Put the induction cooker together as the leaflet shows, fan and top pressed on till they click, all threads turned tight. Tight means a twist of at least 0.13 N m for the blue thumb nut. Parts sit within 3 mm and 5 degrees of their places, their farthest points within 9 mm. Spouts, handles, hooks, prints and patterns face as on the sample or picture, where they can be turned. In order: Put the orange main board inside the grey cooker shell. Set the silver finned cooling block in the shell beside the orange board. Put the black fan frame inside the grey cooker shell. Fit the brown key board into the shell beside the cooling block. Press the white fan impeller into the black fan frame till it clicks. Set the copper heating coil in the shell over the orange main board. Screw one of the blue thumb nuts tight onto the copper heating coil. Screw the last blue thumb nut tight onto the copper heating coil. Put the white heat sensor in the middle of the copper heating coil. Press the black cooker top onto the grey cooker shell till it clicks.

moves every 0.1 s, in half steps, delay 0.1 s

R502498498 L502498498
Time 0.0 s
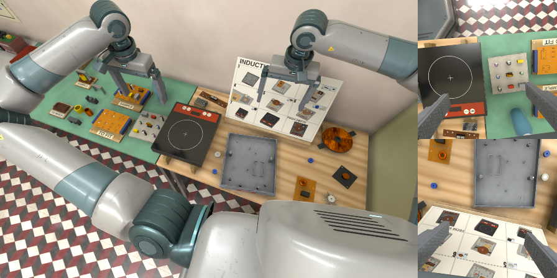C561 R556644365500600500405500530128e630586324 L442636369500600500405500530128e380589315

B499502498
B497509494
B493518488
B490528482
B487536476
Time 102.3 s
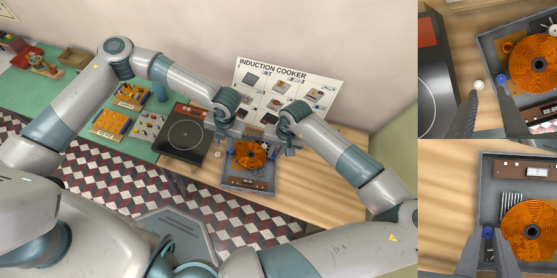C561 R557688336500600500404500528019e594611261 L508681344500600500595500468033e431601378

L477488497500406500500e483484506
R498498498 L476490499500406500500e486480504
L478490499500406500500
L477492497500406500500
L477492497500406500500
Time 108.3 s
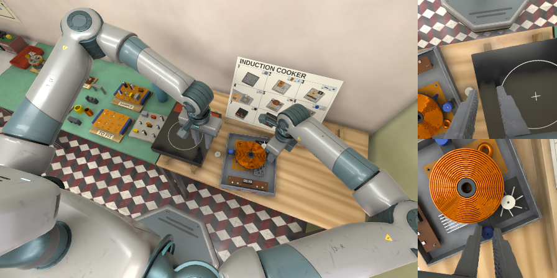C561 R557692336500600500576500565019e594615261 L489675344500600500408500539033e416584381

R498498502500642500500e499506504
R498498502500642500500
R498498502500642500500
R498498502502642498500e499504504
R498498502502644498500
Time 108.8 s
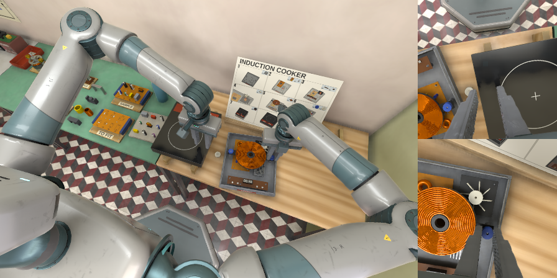C561 R557692336500600499597500475019e594616261 L489675344500600500408500539033e416584381

R500498502502644498500
R500500502502644498500e499502504
R500500502500642498500
R500500502500642498500
R500500502500642498500
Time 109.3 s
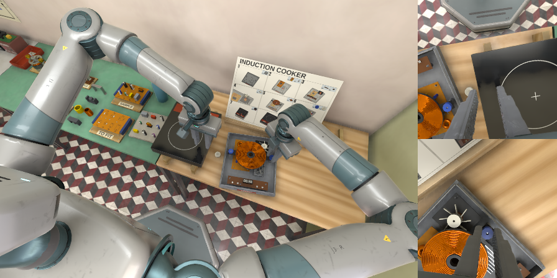C561 R556692336499600500535500406019e594616261 L489675344500600500408500539033e416584381

R500500500500642498500e499502504
R500500500500636498500
R500500500500600498500
R500500500500560498500
hold
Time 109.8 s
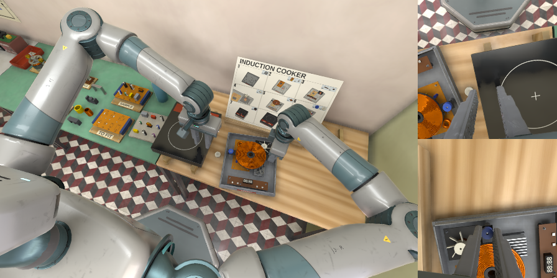C561 R556692336499600500452500412019e594617260 L489675344500600500408500539033e416584381

hold
hold
hold
R498498498500500500500
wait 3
R500498500500498500510
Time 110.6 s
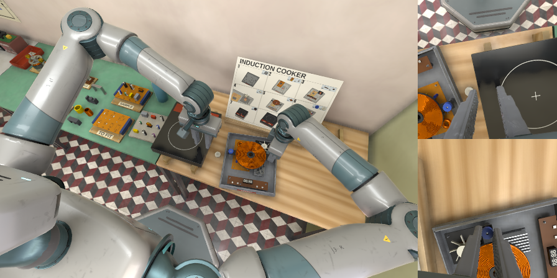C561 R556692336500600500445500416019e594617260 L489675344500600500408500539033e416584381

R500500500500490500509
R500500500500454498500
R498498500500414498500
R498496498500380500500
R498496498500364500500e499498504
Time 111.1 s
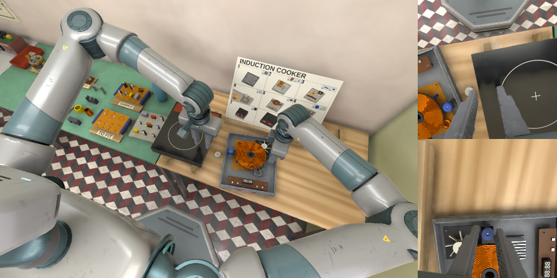C561 R557692337500600500469500405028e594617261 L489675344500600500408500539033e416584381

R498498498500356500500
R498498500500354500500
R498498500500354500500e500494502
R498498500500354500500
R498498498500356500500
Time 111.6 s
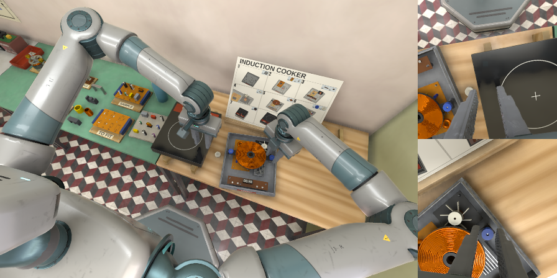C561 R557692336500600500561500421028e594617261 L489675344500600500408500539033e416584381

R498498498500354500500
R498498498500354500500e500494502
R498498500500354500500
R498496500500354500500
R498496498500356500500
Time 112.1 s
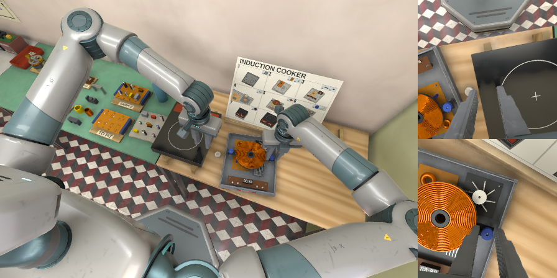C561 R557692336500600500600500506028e594615261 L489675344500600500408500539033e416584381

R498496498500356500500
R498498498500356500500e499496504
R498498500500354500500
R498498500500354500500
R498498498500354500500
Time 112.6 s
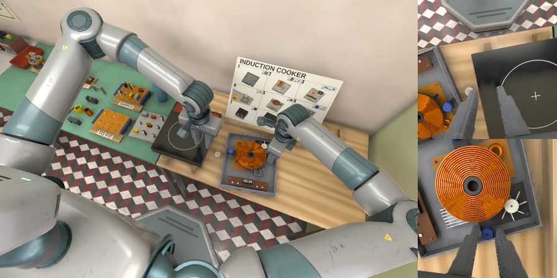C561 R557692337500600500550500586028e594615261 L489675344500600500408500539033e416584381

R498498498500354500500e499498504
R498498498500354500500
R498496498500354500500
R498498498498354500500e499494506
R498498498498354500500
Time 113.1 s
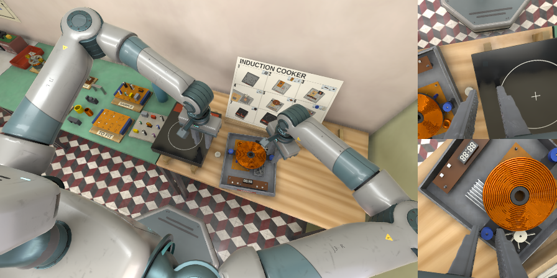C561 R557692336500600500456500590028e594614261 L489675344500600500408500539033e416584381

R498498500500354500500
R498496500500356500500
R498496500500356500500
R500498498500362500500e500496502
R498498498500398500500
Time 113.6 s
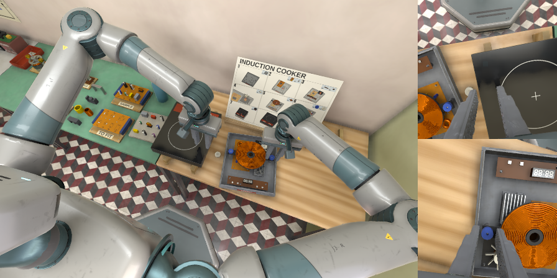C561 R557692336500600500401500514028e594614261 L489675344500600500408500539033e416584381

R498498500500440500500
hold
R498498498500492500482
hold
hold
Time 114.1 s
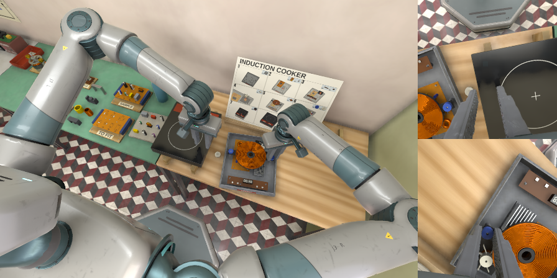C561 R557692337500600500402500478019e594613261 L489675344500600500408500539033e416584381

hold
R498498498500508500500
R498498498500544498500
R498498498500588498500
R498498498500622498500
R498498498500640498500e500500502
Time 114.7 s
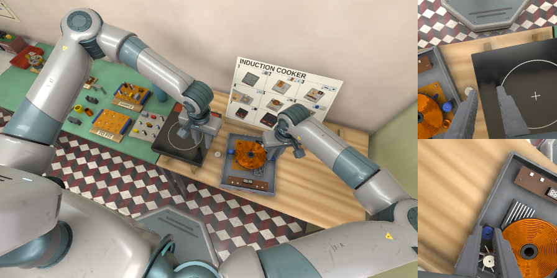C561 R557692337500600500400500496019e594613261 L489675344500600500408500539033e416584381

R498498498500646498500
R498498498500648498500
R498498498500648498500
R498498498500648498500
R498498498500648498500e497502508
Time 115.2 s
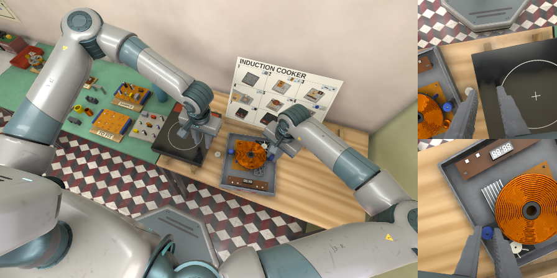C561 R557692336500600500439500579019e594614261 L489675344500600500408500539033e416584381

R498498498500648500500
R498498498500648500500
R496498501500648500500
R496498501500648500500e497502508
R496498501500648500500
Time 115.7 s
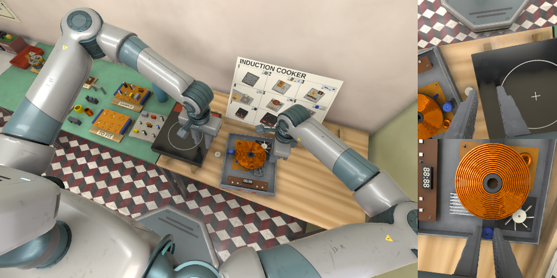C561 R557692336500600500534500594019e594615260 L489675344500600500408500539033e416584381

R496498501500648500500
R498498500500650500500
R498498500500650500500e500504502
R498498500500648500500
R498498502500648502500
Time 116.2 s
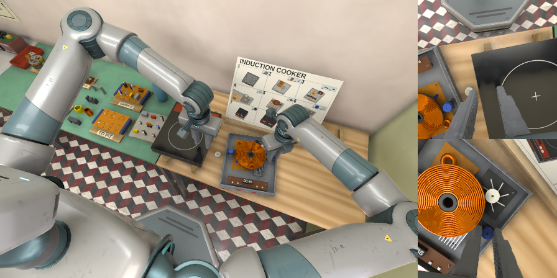C561 R557692336501600500598499522019e594616261 L489675344500600500408500539033e416584381

R498498502500648502500
R498498502500648500500e499504504
R498498502502648500500
R498496502502648500500
R500496502502650500500e500502500
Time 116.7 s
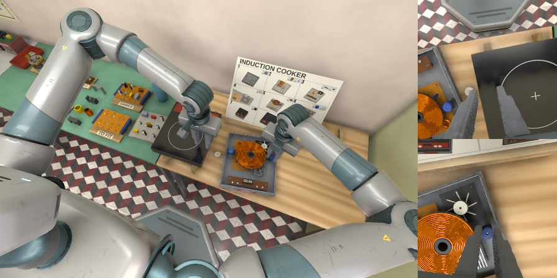C561 R556692336500600499572500430019e594616261 L489675344500600500408500539033e416584381

R500496500502650500500
R500496500502648500500
R500496500502648498500
R500496500502642498500e500502500
R500496500502604498500
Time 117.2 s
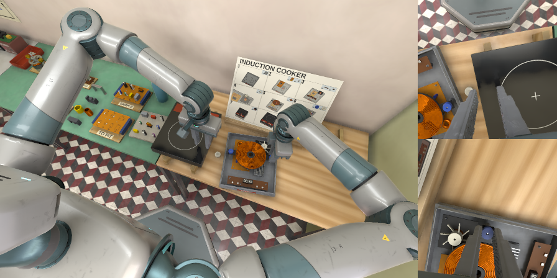C561 R556692336499600499480499402019e594617261 L489675344500600500408500539033e416584381

R500496500502560498500
hold
R500496500502508498500
hold
hold
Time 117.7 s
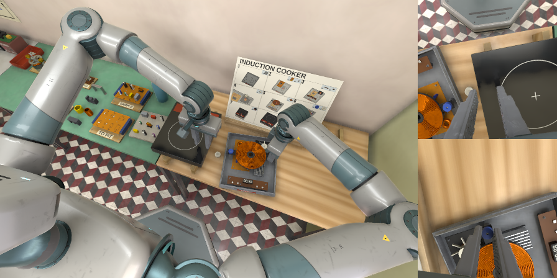C561 R556692336499600499438499421019e594617261 L489675344500600500408500539033e416584381

R500496500502500498510
R500496500502500498509
hold
R498498498
R498498498500492500500
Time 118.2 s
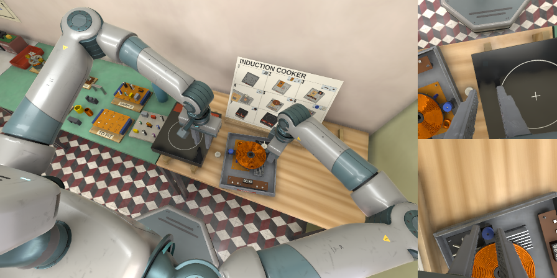C561 R557692337500600500438500422028e594617261 L489675344500600500408500539033e416584381

R498498498500456500500
R498498498500412500500
R498498498500376500500
R498498498500360500500e500494502
R498498500500354500500
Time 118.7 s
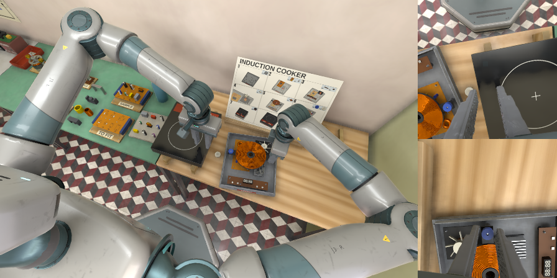C561 R557692336500600500469500405028e594617261 L489675344500600500408500539033e416584381

R498498500500352500500
R498498500500352500500
R498498498500352500500e500494502
R498498498500352500500
R498496498500352500500
